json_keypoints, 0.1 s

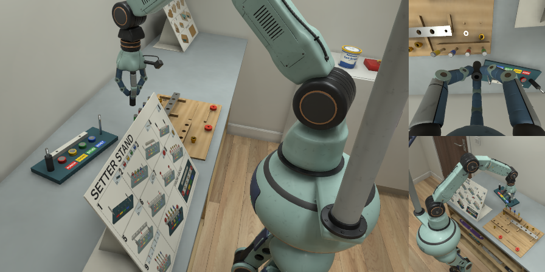R 534 -203 178, -1 0 -100, 53 85 -1, 14, tips 0 -15 146, 13 7 146, -13 8 146. Base. Camera 172 728 688, 10 -83 -56, -98 -18 10
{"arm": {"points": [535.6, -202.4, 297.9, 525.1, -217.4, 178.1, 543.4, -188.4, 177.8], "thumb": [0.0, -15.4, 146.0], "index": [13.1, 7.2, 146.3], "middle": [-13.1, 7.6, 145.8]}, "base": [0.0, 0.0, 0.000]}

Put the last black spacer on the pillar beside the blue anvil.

{"arm": {"points": [581.0, -183.6, 302.4, 574.9, -192.2, 182.5, 585.6, -174.8, 182.4], "thumb": [0.0, -8.8, 142.9], "index": [3.2, 1.3, 141.2], "middle": [-3.6, 2.6, 140.9]}, "base": [0.1, 0.0, 0.000]}
